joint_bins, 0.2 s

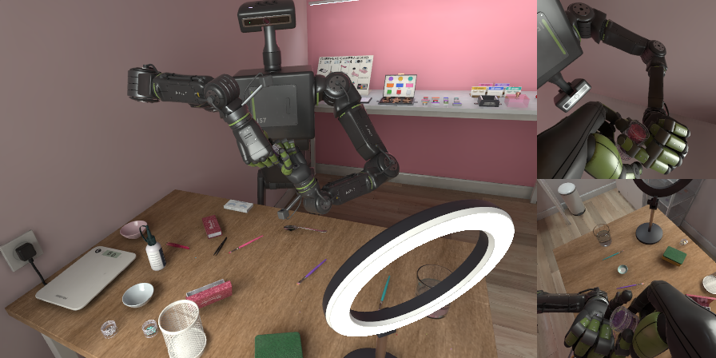R joints 111 25 -101 91 120 -64 55, 437 29 290, -58 31 -75, 81 34 -48, 1, tips 9 30 122, 18 47 123, 6 45 59, -11 43 55, -22 42 51. L joints 34 28 -57 94 23 67 -67, 443 32 336, 54 -19 82, 76 54 -38, 24, tips 14 -15 124, 20 -62 125, 6 -45 62, -10 -43 56, -21 -42 51. Torso joints 374. Base. Camera 1202 111 621, -89 -12 -45, -10 99 -8

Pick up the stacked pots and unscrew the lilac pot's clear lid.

128 128 128 128 128 128 128 0 128 128 128 128 128 128 128 128 128 128 128 128 128 128 128 128 128 128 128 128 128 128 65 128 128 128 128 128 128 128 128 128 128 128 128 128 128 128 128 128 128 128
